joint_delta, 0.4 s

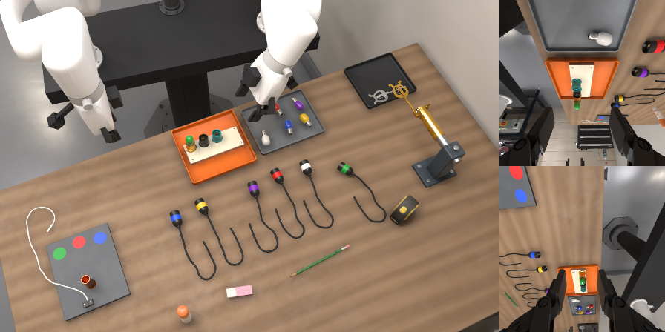R joints -13 2 22 101 4 77 95, 541 -240 230, -1 8 -100, -100 -6 1, 45. L joints -18 -1 35 121 32 52 97, 519 104 160, 7 -46 -89, 99 14 0, 76. Camera 1182 -100 1195, -42 14 -90, 27 96 2

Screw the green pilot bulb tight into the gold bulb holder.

done
